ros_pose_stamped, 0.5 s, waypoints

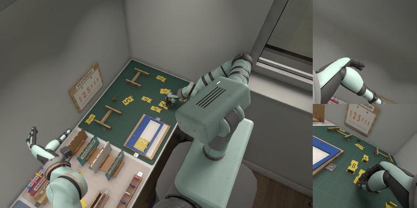R 330 -379 28, 6 30 -95, 98 -19 0, 0, tips 13 34 105, 20 46 106, 5 46 105. L 452 201 587, 44 -85 -28, -89 -45 -1, 81, tips 13 10 103, 18 -89 104, 3 -89 105. Base. Camera 38 335 1196, 26 -49 -83, -88 -47 0
right_pose: {position: {x: 0.3303, y: -0.3792, z: 0.0284}, orientation: {x: -0.761, y: -0.630, z: -0.120, w: 0.100}}
right_gripper: {position: 0.0000}
right_thumb: {thumb_x: 0.0127, thumb_y: 0.0341, thumb_z: 0.1045}
right_index: {index_x: 0.0198, index_y: 0.0455, index_z: 0.1058}
right_middle: {middle_x: 0.0051, middle_y: 0.0460, middle_z: 0.1051}
left_pose: {position: {x: 0.4523, y: 0.2012, z: 0.5865}, orientation: {x: 0.680, y: -0.421, z: 0.513, w: 0.310}}
left_gripper: {position: 0.0806}
left_thumb: {thumb_x: 0.0127, thumb_y: 0.0103, thumb_z: 0.1033}
left_index: {index_x: 0.0178, index_y: -0.0890, index_z: 0.1043}
left_middle: {middle_x: 0.0034, middle_y: -0.0895, middle_z: 0.1053}
base: {forward: 0.0000, left: 0.0000, turn_left: 0.000}

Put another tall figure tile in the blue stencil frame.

right_pose: {position: {x: 0.3308, y: -0.3790, z: 0.0543}, orientation: {x: -0.761, y: -0.630, z: -0.120, w: 0.100}}
right_gripper: {position: 0.0003}
right_thumb: {thumb_x: 0.0138, thumb_y: 0.0432, thumb_z: 0.1018}
right_index: {index_x: 0.0191, index_y: 0.0396, index_z: 0.1043}
right_middle: {middle_x: 0.0046, middle_y: 0.0399, middle_z: 0.1036}
left_pose: {position: {x: 0.4519, y: 0.2014, z: 0.5869}, orientation: {x: 0.682, y: -0.422, z: 0.512, w: 0.309}}
